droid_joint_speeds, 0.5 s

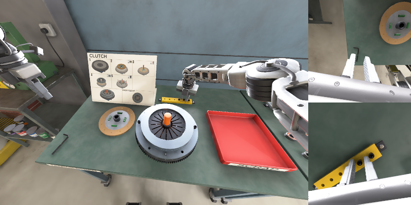R joints 88 16 -121 47 -78 61 60, 617 -198 31, 15 -8 -98, -47 -88 0, 22. L joints 76 72 -59 95 -93 108 1, 419 420 232, 0 0 -100, -34 -94 1, 22. Torso joints 464. Base. Head 0 45. Camera 121 0 489, 71 0 -71, 0 -100 0

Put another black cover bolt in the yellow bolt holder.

[0.06, 0.03, 0.01, 0.06, 0.00, 0.04, 0.02, 0.80, 0.00, 0.00, 0.00, 0.00, 0.00, 0.00, 0.00, 0.80, 0.000, 0.000, 0.000, 0.000, 0.00, 0.00]
